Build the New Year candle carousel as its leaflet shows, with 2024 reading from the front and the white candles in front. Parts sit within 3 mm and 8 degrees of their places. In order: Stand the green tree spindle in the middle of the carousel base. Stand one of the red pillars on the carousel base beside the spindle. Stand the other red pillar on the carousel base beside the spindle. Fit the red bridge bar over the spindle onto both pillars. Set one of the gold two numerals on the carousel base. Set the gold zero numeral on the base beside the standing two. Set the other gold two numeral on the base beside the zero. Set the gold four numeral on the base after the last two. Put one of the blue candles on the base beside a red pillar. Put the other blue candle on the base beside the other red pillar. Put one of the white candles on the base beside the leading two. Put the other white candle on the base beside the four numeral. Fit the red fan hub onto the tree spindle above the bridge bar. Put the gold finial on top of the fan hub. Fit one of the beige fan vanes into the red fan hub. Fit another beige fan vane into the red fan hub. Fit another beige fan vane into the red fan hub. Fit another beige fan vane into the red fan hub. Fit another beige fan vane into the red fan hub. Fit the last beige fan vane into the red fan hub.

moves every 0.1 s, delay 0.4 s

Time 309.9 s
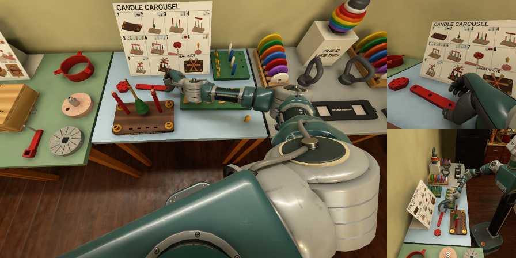C566 R466643382446582517495477597041t515519624i521575625m504575625r487575621l472577609e571597320

R472521503489506472500
R483528500492504482500
R492522500497502491500
R498513499
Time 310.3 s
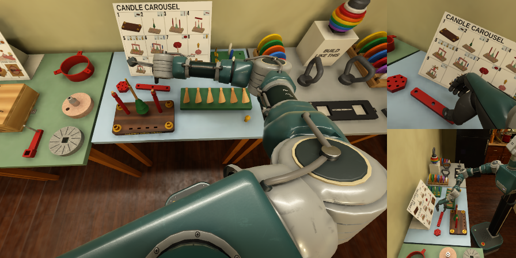C566 R457638384482598507499492600041t515519624i521575625m504575625r487575621l472577609e546586334

R499504499500500499500
hold
R499499499
hold
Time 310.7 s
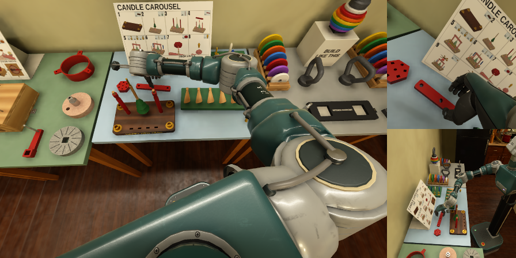C566 R453647384500600500502500600041t515519624i521575625m504575625r487575621l472577609e532587333

hold
hold
hold
hold
R499503500
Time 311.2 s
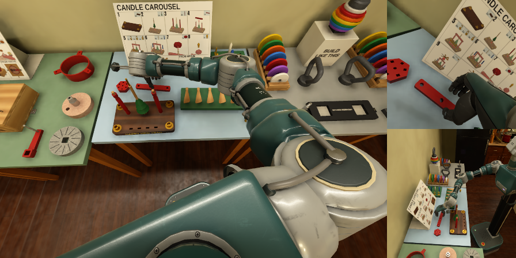C566 R453647384500600500502500600041t515519624i521575625m504575625r487575621l472577609e531587333

R499507500500501500500
R499514500
R499518499t500503500i500498500m500497500r500498500l500496500
R500517499t500505500i500496500m500495500r500496500l500495500
R500511499r500496500
R500505499i500496500r500496500
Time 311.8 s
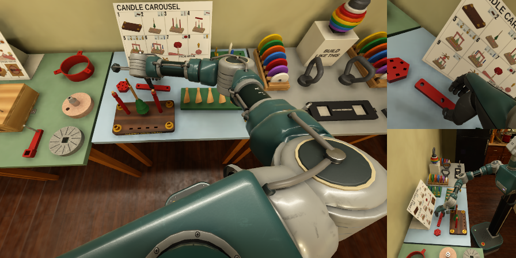C566 R453652384500600500503500600041t515519624i521575625m504575625r487575621l472577609e530589332

Rt501503500i500499500
Rt501507499i500497500m500498500
Rt501507499m500497500r500495500l500495500
Rt501509498i500496499m500496499l500494500
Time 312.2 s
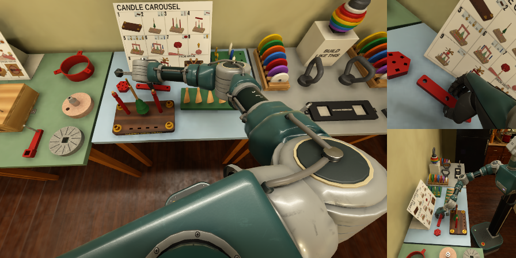C566 R453656385500600500503500600032t515523624i521571625m504570625r487571621l472572609e529591331

Ri500495499
Rt500508498i500494499m500496499r500499500l501497500
hold
hold
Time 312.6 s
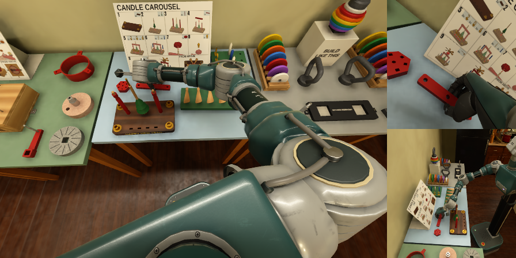C566 R453656385500600500503500600025t516529623i521569625m504568625r487566621l472567609e529591331

R500497498
R500494498
R499487499e500492504
R499481499
R499478499
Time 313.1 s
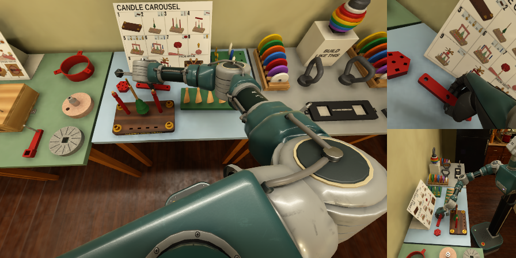C566 R453656384500600500503500600024t516529624i521568625m504567625r487566621l473565609e529591331

R500479499
R499484499
R500490499
hold
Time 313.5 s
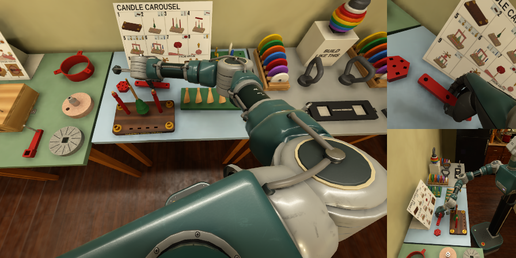C566 R453649384500600500503500600024t516529624i521568625m504567625r487566621l473565609e530588333

R500497499
hold
hold
hold
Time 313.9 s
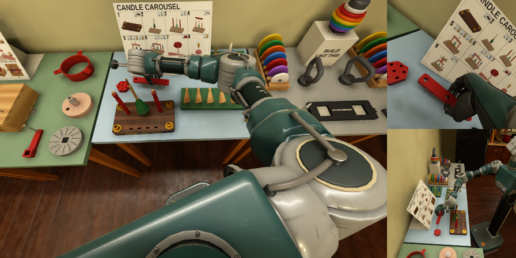C566 R453645384500600500503500600024t516529624i521568625m504567625r487566621l473565609e531586334

R499494499
R499487499t499509498r501499500l500499500
R500475499
R500465499e502482507
R499455499
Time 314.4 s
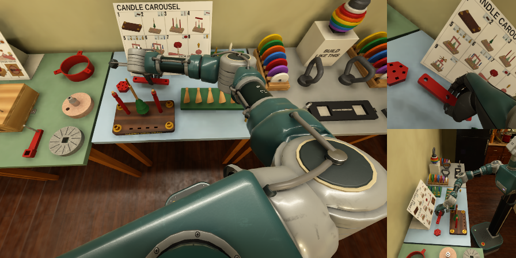C566 R453644384500600500503500600024t516529624i521568625m504567625r487566621l473565609e531586334

R499449498500500499500
R499447498
R499446499
R500447498e498474506
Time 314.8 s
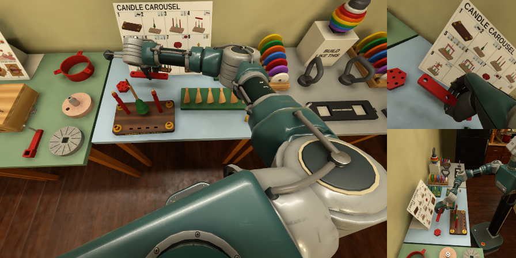C566 R452631384499600500503500600024t515529624i521568625m504567625r488566622l473564609e532580336

R499448495
R498453488500498500500
R497461478500497500500
R496474467500496500500
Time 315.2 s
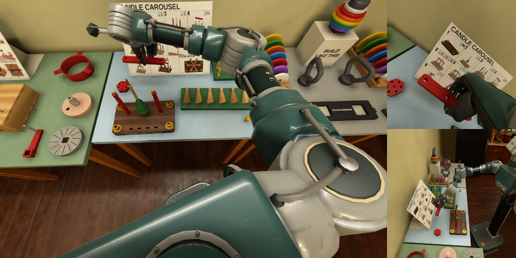C566 R453606384500600500503500600024t515529624i521568625m504567625r488566622l473564609e532570339

R495484459500495500500
R494493454500495500500e500499500
R494498452500495500500
R494500452500494500500e496496500
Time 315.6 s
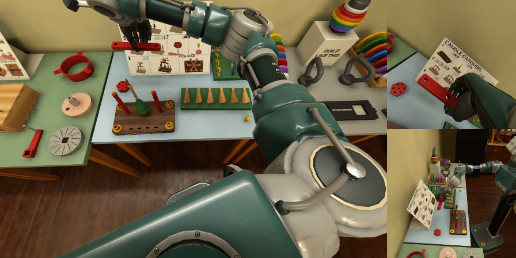C566 R451592374499600500499500600024t515529624i521568625m504567625r488566622l473564609e532563340

R494501454500494500500e497486501
R496501462500495500500e499477502
R497504471499497500500e498482501
R498507482e498490500
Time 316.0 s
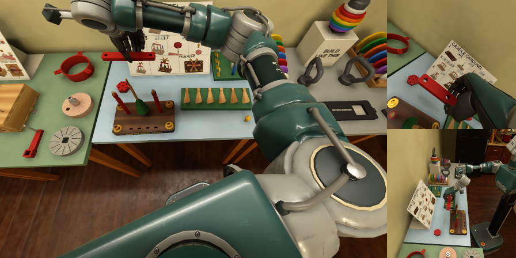C566 R449592357499600501492499600024t515529624i521568625m504567625r488566622l473564609e531563340

R498507491499499500500e499494500
R499506496e500498500
Rt501509498r499498499
hold
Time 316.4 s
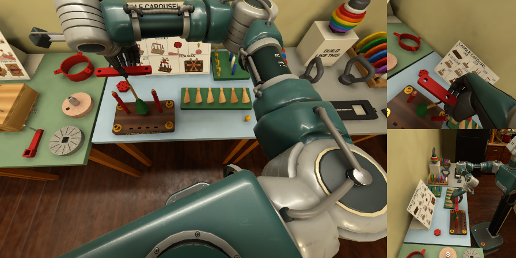C566 R447595345499600500487500599024t515529624i521568625m504567625r488566622l473564609e531557340

hold
hold
hold
hold
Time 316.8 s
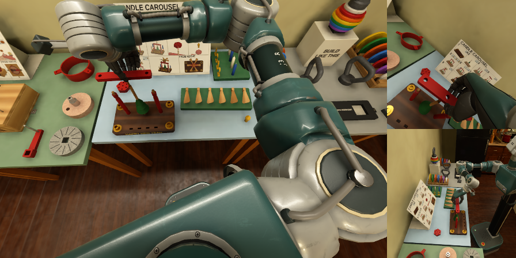C566 R447595345499600500487500599024t516529624i521568625m504567625r487566621l473564609e531556340

hold
R500501498500500501500
R501503498499499502500
R501506499
R500508499499500501500
R499512498
R499515498
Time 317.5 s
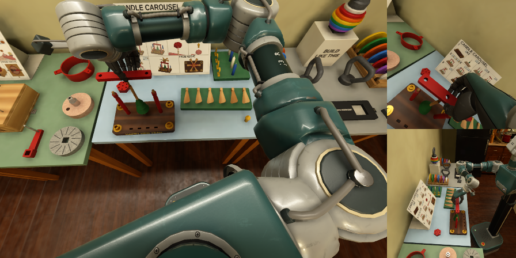C566 R448595345498600499486501599024t516529624i521568625m504567625r487566621l473564609e532556340

R500516498
R500514498
R500510498t499509498
R499506499
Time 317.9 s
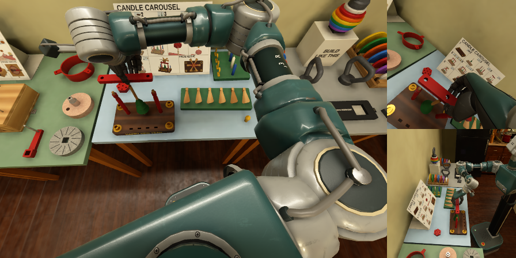C566 R448600345497600498486501599024t516529624i521568625m504567625r487566621l473564609e533559340

R499504499
R499504499
R500503498
hold
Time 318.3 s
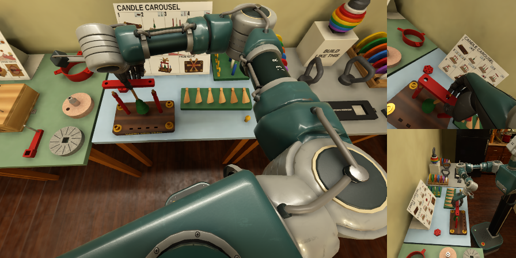C566 R448605345497600498486501599024t516529624i521568625m504567625r487566621l473564609e533562340

hold
hold
hold
hold
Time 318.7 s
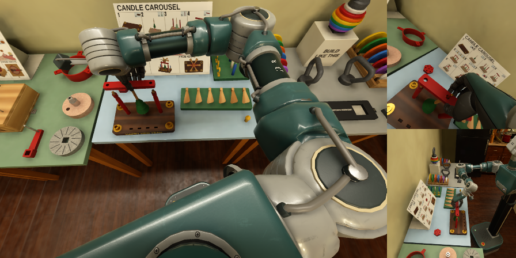C566 R448606345497600498486501599024t516529624i521568625m504567625r487566621l473564609e533563340

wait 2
R499503499
R499508499
R499512498500501500500
R499513499e498504499
R499510499
R499506499
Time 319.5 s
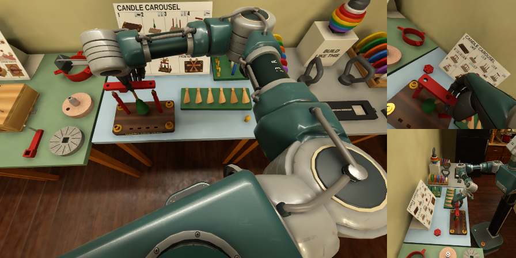C566 R448608345497600498486501599024t516529624i521568625m504567625r487566621l473564609e533564340

R500505498
R499505498
hold
R499500499
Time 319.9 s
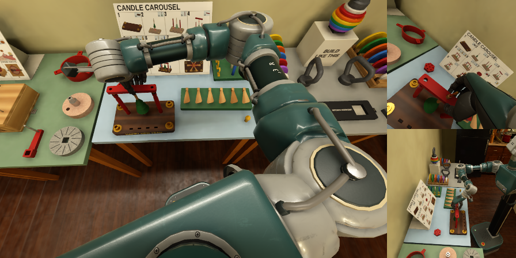C566 R448612345497600498487501599024t516529624i521568625m504567625r487566621l473564609e533565340

hold
hold
hold
R500502499
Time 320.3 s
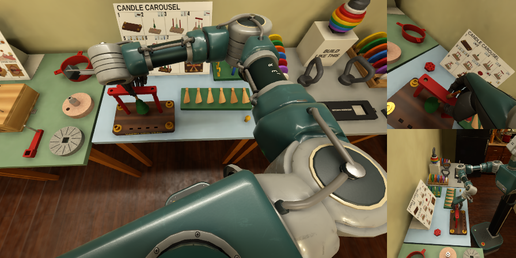C566 R447613345497600498487501599024t516529624i521568625m504567625r487566621l473564609e533566340

R500504499
R500505498
R499504498
R499503498
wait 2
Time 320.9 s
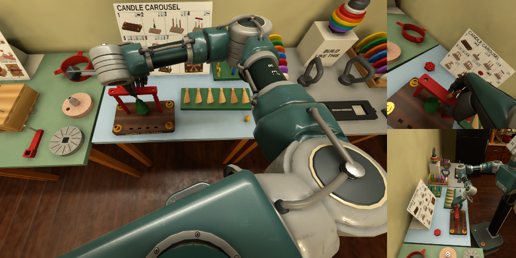C566 R448615345497600498487501599024t516529624i521568625m504567625r487566621l473564609e533567339

hold
Rt499505499i500497500m500499500r501500500
Rt499500500i500499500m500499500r500499500
Rt500499500i500501500m500501500r500501500l500501500
Rt500499500i500502500m500502500r500502500l500502500
Rt500498500i500503500m500503500r500503500l500503500
Rt500497500i500503500m500503500r500503500l500504500
Rt500496500r500504500l500505500
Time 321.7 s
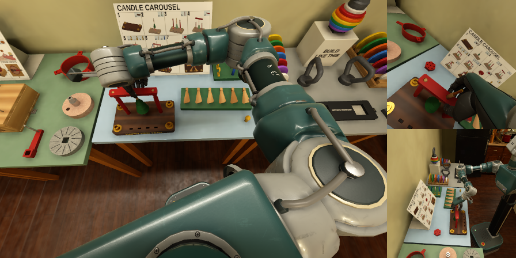C566 R448616345497600498487501599027t515527624i521569625m504568625r487566621l473565609e533567339

Ri500500499l500506500
Ri500499500m500501500l500505500
Rt500499500r500501500
hold
